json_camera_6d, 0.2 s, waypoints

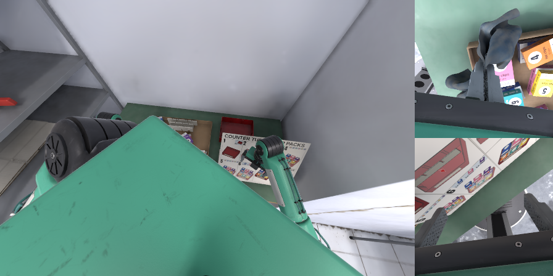R 222 141 672, 0 52 85, 77 55 -34, 110. L -430 30 783, -1 51 86, 45 -76 46, 3. Base. Camera 1658, 0 -52 -85
{"right": {"position": [0.222, 0.141, 0.672], "rotation": [0.642, -0.653, 0.401, 0.767, 0.547, -0.336], "gripper": 0.110}, "left": {"position": [-0.430, 0.030, 0.783], "rotation": [-0.891, -0.396, 0.220, 0.453, -0.764, 0.460], "gripper": 0.003}, "base": [0.000, 0.000, 0.000]}

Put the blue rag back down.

{"right": {"position": [0.222, 0.141, 0.673], "rotation": [0.642, -0.653, 0.402, 0.767, 0.548, -0.335], "gripper": 0.110}, "left": {"position": [-0.494, 0.024, 0.790], "rotation": [-0.958, -0.255, 0.135, 0.288, -0.819, 0.496], "gripper": 0.000}, "base": [0.000, 0.000, 0.000]}
